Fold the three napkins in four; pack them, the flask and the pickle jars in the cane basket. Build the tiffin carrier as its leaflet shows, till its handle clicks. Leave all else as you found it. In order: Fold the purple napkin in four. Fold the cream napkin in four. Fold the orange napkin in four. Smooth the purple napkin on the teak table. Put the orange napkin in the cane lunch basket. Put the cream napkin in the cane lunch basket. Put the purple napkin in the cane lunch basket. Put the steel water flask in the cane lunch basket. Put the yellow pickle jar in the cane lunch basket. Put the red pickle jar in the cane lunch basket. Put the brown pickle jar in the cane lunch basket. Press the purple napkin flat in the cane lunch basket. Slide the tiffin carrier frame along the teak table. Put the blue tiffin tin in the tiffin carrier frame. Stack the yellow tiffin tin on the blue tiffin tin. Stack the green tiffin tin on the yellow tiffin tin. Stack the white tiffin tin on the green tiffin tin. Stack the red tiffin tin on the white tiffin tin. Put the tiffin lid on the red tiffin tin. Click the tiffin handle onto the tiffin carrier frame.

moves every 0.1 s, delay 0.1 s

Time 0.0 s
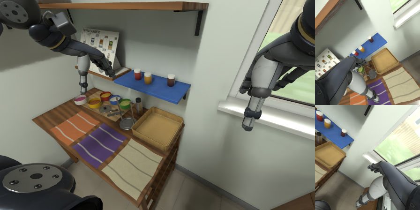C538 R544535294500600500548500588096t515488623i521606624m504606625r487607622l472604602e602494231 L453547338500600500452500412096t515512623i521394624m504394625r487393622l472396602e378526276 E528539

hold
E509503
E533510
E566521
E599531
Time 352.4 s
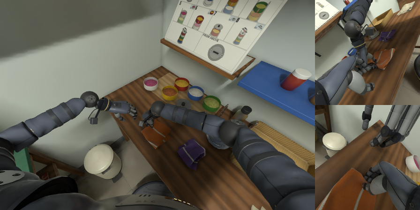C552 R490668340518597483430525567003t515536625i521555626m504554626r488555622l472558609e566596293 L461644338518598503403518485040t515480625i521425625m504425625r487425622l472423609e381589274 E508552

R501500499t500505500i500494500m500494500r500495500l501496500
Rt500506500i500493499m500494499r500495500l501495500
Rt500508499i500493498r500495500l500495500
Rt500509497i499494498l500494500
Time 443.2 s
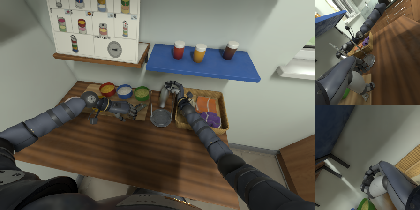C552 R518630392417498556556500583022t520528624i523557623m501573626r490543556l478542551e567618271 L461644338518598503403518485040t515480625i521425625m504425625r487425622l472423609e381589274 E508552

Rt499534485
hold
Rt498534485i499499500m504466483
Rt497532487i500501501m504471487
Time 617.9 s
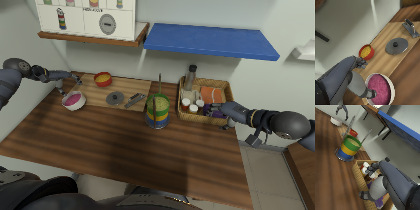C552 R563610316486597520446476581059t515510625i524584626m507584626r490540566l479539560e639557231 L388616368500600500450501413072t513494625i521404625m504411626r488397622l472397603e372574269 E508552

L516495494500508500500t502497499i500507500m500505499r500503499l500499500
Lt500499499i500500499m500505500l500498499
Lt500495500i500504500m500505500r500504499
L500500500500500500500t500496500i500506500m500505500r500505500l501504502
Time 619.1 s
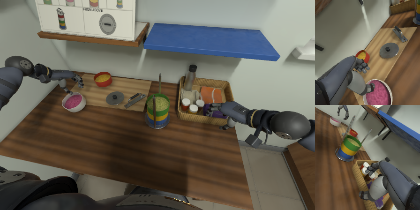C552 R563610316486597520446476581059t515510625i524584626m507584626r490540566l479539560e639557231 L392614366500600500444501417040t515482624i521425625m504428625r488413621l473417611e372574269 E508552

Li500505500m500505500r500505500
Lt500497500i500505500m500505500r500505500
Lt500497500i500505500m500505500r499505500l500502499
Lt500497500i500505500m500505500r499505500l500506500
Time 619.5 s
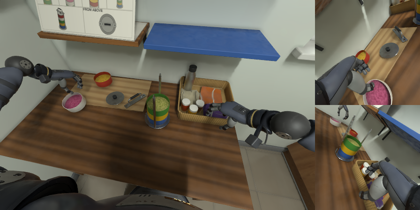C552 R563610315486597520446476581059t515510625i524584626m507584626r490540566l479539560e639557231 L392614366500600500444501417031t515478624i521431625m504434625r488419621l472416609e372574269 E508552

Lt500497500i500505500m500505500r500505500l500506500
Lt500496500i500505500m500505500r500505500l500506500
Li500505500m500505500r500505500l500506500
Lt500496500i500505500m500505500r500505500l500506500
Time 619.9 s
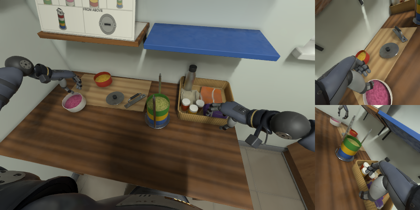C552 R563610316486597520446476581059t515510625i524584626m507584626r490540566l479539560e639557231 L392614366500600501444501417021t515475624i521437625m504440625r487425621l472424609e372574269 E508552

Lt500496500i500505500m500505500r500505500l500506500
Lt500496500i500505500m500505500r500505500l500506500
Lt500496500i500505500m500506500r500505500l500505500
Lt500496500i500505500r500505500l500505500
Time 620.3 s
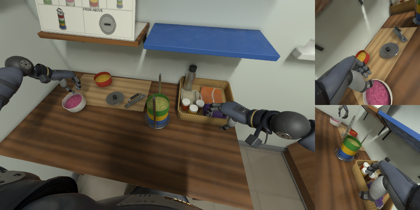C552 R563610316486597520446476581059t515510625i524584626m507584626r490540566l479539560e639557231 L392614366500600501444501417012t515471624i521442625m504446626r487431621l472430609e372574269 E508552

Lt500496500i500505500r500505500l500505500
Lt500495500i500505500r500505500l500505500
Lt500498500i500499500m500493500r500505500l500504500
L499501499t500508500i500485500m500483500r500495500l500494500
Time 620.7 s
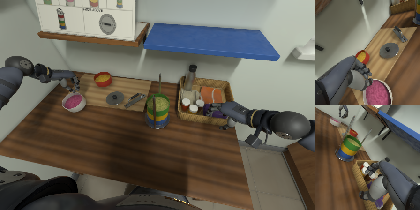C552 R563610316486597520446476581059t515510625i524584626m507584626r490540566l479539560e639557231 L392614366500600501444501417002t515465624i521448626m504448626r487438621l472437609e372574269 E508552

L497502498501501500500t500517500i500474500m500475500r500487500l501486500
L496502497502501500500t500524500i500473500m500475500r500483501l499478501
L496502496502501500500t500527500i500472500m500475500r500479501l499479500
L495502496502501500500t500528500i500473500m500473500r500475500l500479496
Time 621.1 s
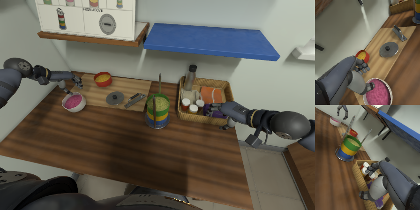C552 R563610316486597520446476581059t515510625i524584626m507584626r490540566l479539560e639557231 L391615365500600503443502418055t515488625i521418626m504419626r487421622l471415610e371573267 E508552

L495503496503501500500t500527497i500473496m500471498r500474499l501481492
L495503496503501500500t500525492i500474490m500471492r500469492l500475485
L494504495502501500500t500521490i500482490m500480491r500479492l500481487
L494504495503501500500i500486491m500487492l500487490
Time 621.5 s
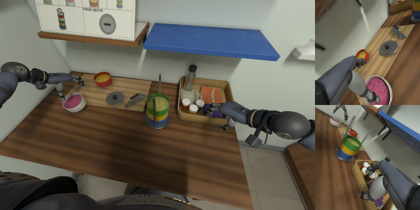C552 R563610316486597520446476581059t515510625i524584626m507584626r490540566l479539560e639557231 L388617363500600507442506419096t515520619i521386620m504384620r487386617l472389597e369572264 E508552

L494504495503501500500t498507495r500492495l500494494
L494504495503501500500t500502498l500496497
L494504495503501500500
L494504495502501500500
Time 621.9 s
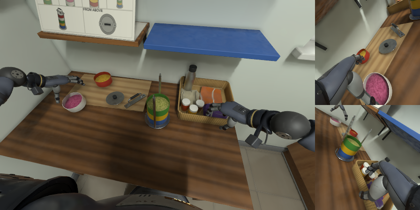C552 R563610316486597520446476581059t515510625i524584626m507584626r490540566l479539560e639557231 L386619361500599511440509420096t515527614i521379615m504379616r487378612l472382591e368570260 E508552

L494503495502501500500
L494504495503501500500
L494504495503502500500
L495505497502501500500
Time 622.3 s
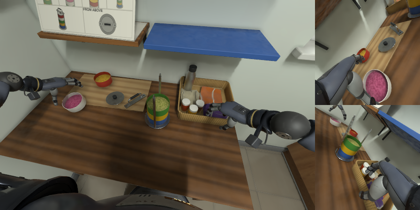C552 R563610316486597520446476581059t515510625i524584626m507584626r490540566l479539560e639557231 L383620360501599515439513422096t515527614i521379615m504379616r487378612l472382592e367570257 E508552

L496506499501500500500e500501499
L497507501
L497506502
L497506501
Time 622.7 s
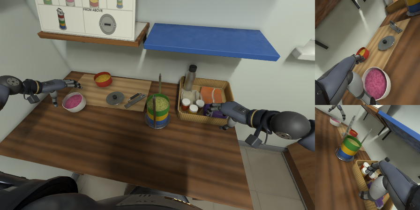C552 R563610316486597520446476581059t515510625i524584626m507584626r490540566l479539560e639557231 L381623360501599516439513422096t515527614i521379615m504379616r487378612l472382592e368571257 E508552

L497506501
L497505501
L498505501
hold
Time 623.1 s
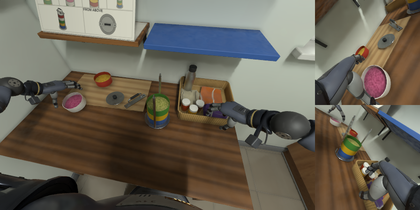C552 R563610316486597520446476581059t515510625i524584626m507584626r490540566l479539560e639557231 L380625360501599516439513422096t515527614i521379615m504379616r487378612l472382592e368573257 E508552

L499501500
hold
hold
L501503501
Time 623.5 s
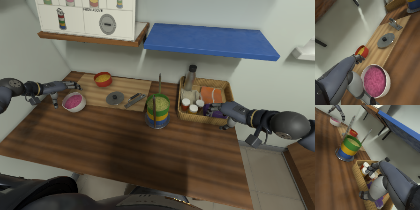C552 R563610316486597520446476581059t515510625i524584626m507584626r490540566l479539560e639557231 L380626360501599516439513422096t515527614i521379615m504379616r487378612l472382592e369574257 E508552

L501507501i500501500
L500509502
L500510502i500501501r500501501l500501501
L501511502t500499501m500501501
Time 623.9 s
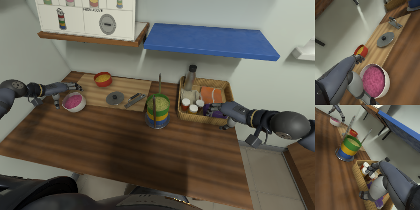C552 R563610315486597520446476581059t515510625i524584626m507584626r490540566l479539560e639557231 L380629361501599516439513422096t515527614i521380615m504379616r487378612l472382592e370576258 E508552

L501512501t500498502i500502502m500502502r500503502l500502502
L500511501t500493503i500503501m500502501r500502501
L500510502t500498501i500503501m500503501r500502501
L500509502t500496501i500504502r500501501l500501501
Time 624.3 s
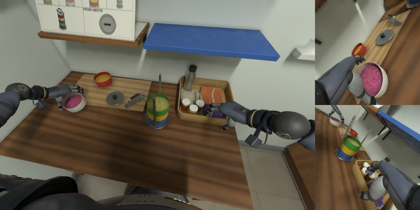C552 R563610316486597520446476581059t515510625i524584626m507584626r490540566l479539560e639557231 L380634362501599516439513422096t515522617i521383617m504381617r487381614l472384594e371580259 E508552

L500508501t500490504i500507503m500504501
L500505501t501480507i500512505m500506502
Lt500501500i500499500m500499500
Lt501508497i500493498m500498500
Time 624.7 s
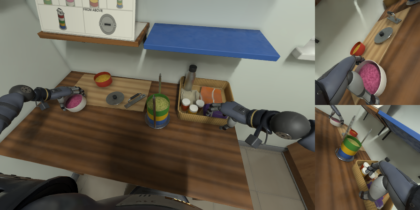C552 R563610316486597520446476580059t515510625i524584626m507584626r490540566l479539560e639557231 L380636362501599516439513422096t515514620i521389620m504386619r487381615l472385594e372581260 E508552

Lt500511495i500493497m500500502r500505503l500504503
Lt500506497m500503503r500506504l500505504
Lm500504503l500505504
L500499499m500505503r500505503l500505504
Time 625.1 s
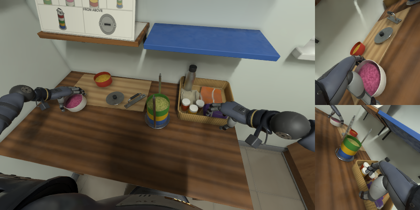C552 R563610315486597520446476581059t515510625i524584626m507584626r490540566l479539560e639557231 L380637362501599516439513422096t515524616i521383617m504385621r487386618l472389597e372581260 E508552

Lm500505503r500506503l500505503
Lm500505503r500506503l500506504
Lm500505502r500505502l500505503
Lt500494503i500504502m500502500r500499500l500499500
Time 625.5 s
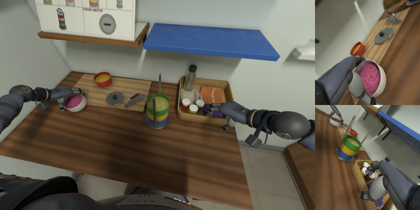C552 R563610315486597520446476581059t515510625i524584626m507584626r490540566l479539560e639557231 L380636362501599516439513422096t515524616i521382617m504391624r487393621l472396602e372581260 E508552

Lt500480507i500511504m500505500r500498499
Lt501466509i500518506m500509501
Lt501464506i500518505m500511501r500501500l501500500
Li500515505m500516503r500503501l500502501
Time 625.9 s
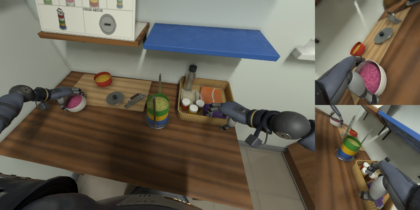C552 R563610316486597520446476580059t515510625i524584626m507584626r490540566l479539560e639557231 L380636362501599516439513422096t516512622i521392620m504391624r487391621l472394601e372581260 E508552

Lt500468503i499516505m500518503l500503502
Li499517505m501519503r500503501
Lt499468502i499518504
Lr500506502
hold
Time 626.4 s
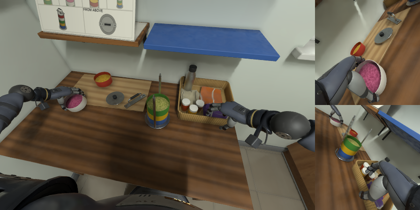C552 R563610316486597520446476580059t515510625i524584626m507584626r490540566l479539560e639557231 L380636362501599516439513422096t517510622i521391621m504391625r487394622l472397603e372581260 E508552

hold
hold
Lt497470502m501520502
hold
hold
Lt495471501i499520505m501521502r501506501
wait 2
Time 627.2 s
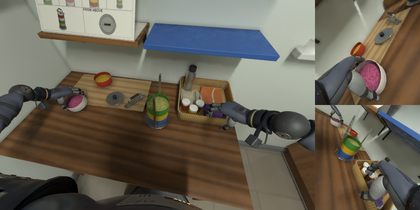C552 R563610316486597520446476580059t515510625i524584626m507584626r490540566l479539560e639557231 L380636362501599516439513422096t517510623i521389620m503389625r487392621l472397603e372581260 E508552

L500498500
L500494499
L500492500498501499500t494472501m502523502r502508502
L500493501496501500500
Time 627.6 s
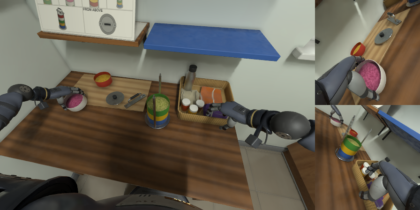C552 R563610315486597520446476581059t515510625i524584626m507584626r490540566l479539560e640557231 L381634361501599514438512422096t517510623i521389620m503389624r487392621l472397603e372580260 E508552

L501495502495501500500
L501495502494502500500
L500496502494502501500t494473501i499522505
L500496502495501501500
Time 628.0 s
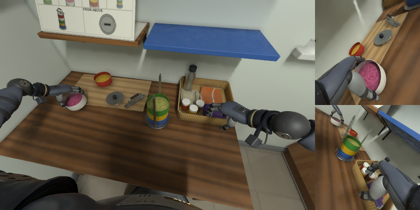C552 R563610315486597520446476581059t515510625i524584626m507584626r490540566l479539560e639557231 L381633362501600506436505423096t516510623i521389620m504389624r488392621l472397603e373579265 E508552

L501496501495501500500
L501497501496501500500
L501498501
hold
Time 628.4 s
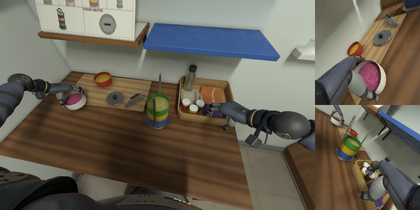C552 R563610315486597520446476581059t515510625i524584626m507584626r490540566l479539560e639557231 L381632363501600500436501424096t515510623i522389620m504389624r488392621l472397603e374580268 E508552

L500498499500500500500t494474501m502524502r501509502
hold
hold
hold
hold
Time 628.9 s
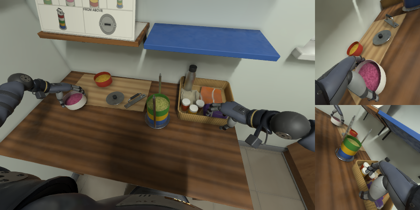C552 R563610315486597520446476581059t515510625i524584626m507584626r490540566l479539560e639557231 L381632362501600500436501424096t515510623i522390620m504389625r488392621l472397603e374579268 E508552

Lt495475501i498522505r501510502
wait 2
L506498497500502500500
L512497495500504500500t496475501i497523505
L516496493500505500500
L517496491500506500500
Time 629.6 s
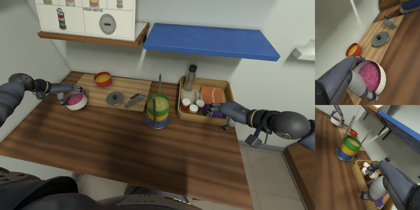C552 R563610315486597520446476581059t515510625i524584626m507584626r490540566l479539560e639557231 L384632361501600500433501426096t515510623i521390620m504389625r488392621l472397603e373579267 E508552

L518495491500506500500
L519495491500506500500e496494495
L520494490500507500500t497475501e495491495
L521495489500507500500e496494496
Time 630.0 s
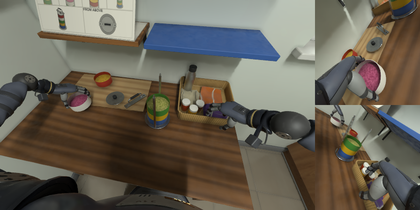C552 R563610315486597520446476581059t515510625i524584626m507584626r490540566l479539560e639557231 L392630357500600500426500433096t515510623i521390620m504389625r487392621l472397603e371576264 E508552

L523495490500508500500
L524496492500509500500
L524497493500509500500
L525497494500509500500
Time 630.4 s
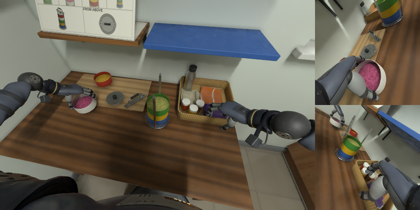C552 R563610315486597520446476581059t515510625i524584626m507584626r490540566l479539560e639557231 L402628353500600500418500443096t516510623i521389620m504389625r487392621l472397603e371576264 E508552

L525497494500509500500
L525497494500510500500
L524498494500510500500
L524498495500509499500
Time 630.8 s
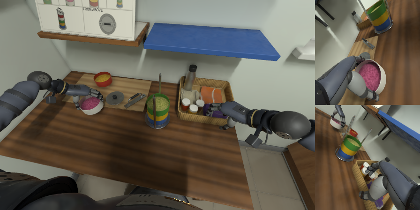C552 R563610315486597520446476581059t515510625i524584626m507584626r490540566l479539560e639557231 L413627351500600500411500455096t516510623i521389620m504389625r487392621l472397603e373579266 E508552

L523497495500508499500
L522497494500508500500
L520497495500508500500
L518498495500507500500
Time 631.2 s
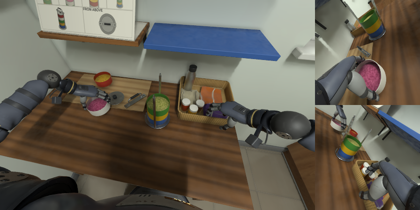C552 R563610315486597520446476581059t515510625i524584626m507584626r490540566l479539560e639557231 L423627348500600500406500467096t516510623i521389620m504389625r487392621l472397603e375582269 E508552

L517498496500506500500
L514498497500505500500
L509498498500504499500
L503499499
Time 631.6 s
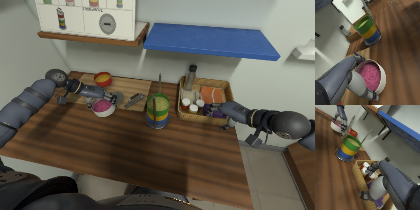C552 R563610315486597520446476581059t515510625i524584626m507584626r490540566l479539560e639557231 L429626347500600500403500475096t516510623i521389620m504389625r487392621l472397603e377584271 E508552

hold
hold
L504495499500501501500
L509491498501502501500
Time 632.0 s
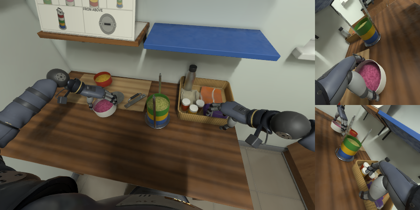C552 R563610315486597520446476581059t515510625i524584626m507584626r490540566l479539560e639557231 L430626347500600500403500476096t516510623i521390620m504389625r487392621l472397603e377584272 E508552

L513488499501504500500
L514488499500505500500
L516488499500505500500
L517487499500505500500
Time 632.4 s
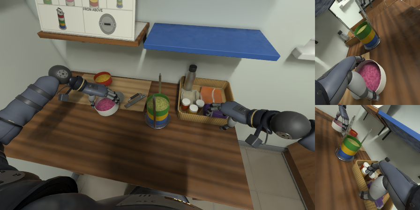C552 R563610315486597520446476581059t515510625i524584626m507584626r490540566l479539560e639557231 L435622346499600500402500482096t516510623i521389620m504389625r487392621l472397603e379584275 E508552

L517485499500505500500
L518485498500506500500
L519485498500507500500
L519484499500506500500
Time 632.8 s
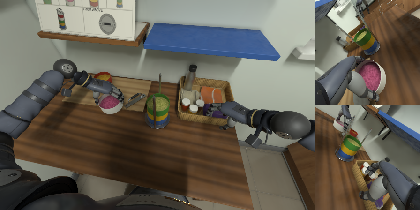C552 R563610315486597520446476581059t515510625i524584626m507584626r490540566l479539560e639557231 L443616346499600500400499491096t516510623i521389620m504389625r487392621l472397603e383585281 E508552

L520484500500506499500
L519483500500506499500t496474501m503523502r502510503
L519482500500506500500
L519482500500505500500
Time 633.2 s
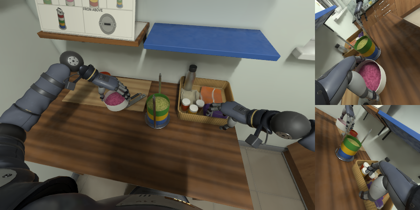C552 R563610315486597520446476581059t515510625i524584626m507584626r490540566l479539560e639557231 L451609346500600500400500500096t516510623i521389620m504389625r488392621l472397603e388586287 E508552

L518482500500505500500r501512503
L517483500500505500500
L517483501500505500500
L517484501500505500500
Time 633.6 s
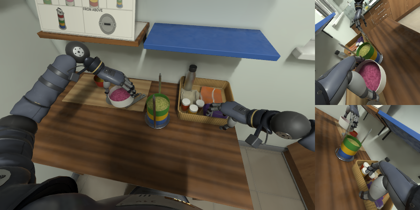C552 R563610315486597520446476581059t515510625i524584626m507584626r490540566l479539560e639557231 L459602346499600500400499508096t516510623i521390620m504389625r488393622l472397603e393585295 E508552

L519488500500505500500
L520492499500504499500
L519494499500503499500
L517494499500503500500
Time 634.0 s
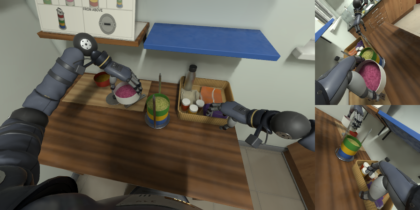C552 R563610315486597520446476581059t515510625i524584626m507584626r490540566l479539560e639557231 L467597346500600500401500515096t516510623i521390620m504389625r488393622l472397603e399585300 E508552

L516495499500504500500
L514495500500503500500
L508497500
L502499500
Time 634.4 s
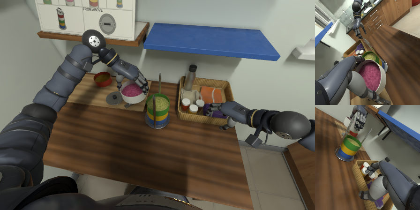C552 R563610315486597520446476581059t515510625i524584626m507584626r490540566l479539560e639557231 L474596346499600500402500519096t516510623i521390620m504389625r488393622l472397603e404584304 E508552

hold
L500499499
hold
L505499499501500501500
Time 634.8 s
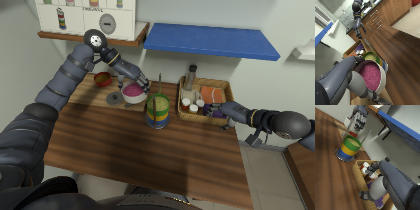C552 R563610315486597520446476581059t515510625i524584626m507584626r490540566l479539560e639557231 L474596346500600500402500519096t516510623i521390620m504389625r488393622l472397603e404584304 E508552

L509499498
L512499497501501501500
L513500497502501502500
L514500497502500502500i497524505r502511502
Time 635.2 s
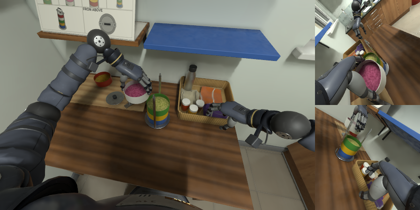C552 R563610315486597520446476581059t515510625i524584626m507584626r490540566l479539560e639557231 L478596345498600502402498520096t516510623i521390620m504389625r488393622l472397603e406584305 E508552

L515500496502500502500
L516499496
L517500496501500501500
L517500496
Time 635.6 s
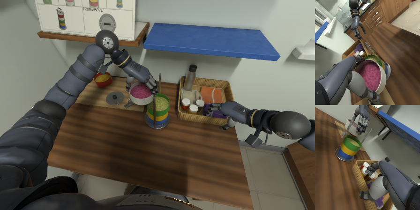C552 R563610315486597520446476581059t515510625i524584626m507584626r490540566l479539560e639557231 L484596344495600504402494520096t516510623i521390620m504389625r488393622l472397603e411585308 E508552

L517500496
L516500496
L516500496
L516500496
